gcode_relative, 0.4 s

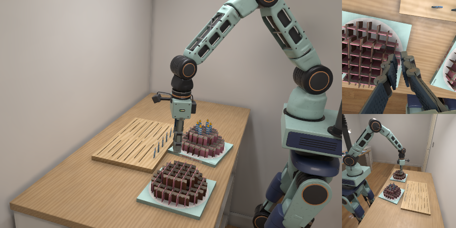R 450 267 130, 1 -1 -100, 36 -93 1, 10. Base. Camera 212 1281 669, 24 -90 -37, -96 -28 6

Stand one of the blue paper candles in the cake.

G91 G1 X29.2 Y-20.4 Z0.9 A0.0 B0.1 C16.6 S10.0
